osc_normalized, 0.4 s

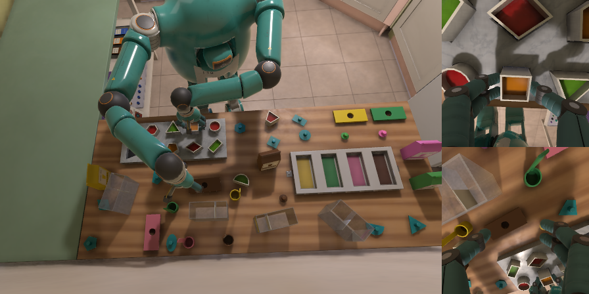R 606 -248 1000, 0 0 -100, -62 -79 0, 73, tips 0 -45 146, 12 44 147, -12 45 147. L 346 -172 905, -2 2 -100, -25 -97 -1, 37, tips 0 27 145, 12 -27 146, -12 -27 146. Base. Camera 827 -136 1841, -36 5 -93, 28 96 -6

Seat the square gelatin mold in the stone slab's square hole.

[0.001, 0.003, -0.001, 0.000, 0.000, 0.000, -0.17, 0.000, 0.000, 0.000, 0.000, 0.000, 0.000, 0.000, 0.000, 0.000, 0.001, 0.003, -0.034, 0.000, 0.000, 0.000, 0.39, 0.000, 0.106, 0.033, 0.000, -0.081, 0.020, 0.000, -0.082, 0.021, 0.000, 0.000, 0.000]
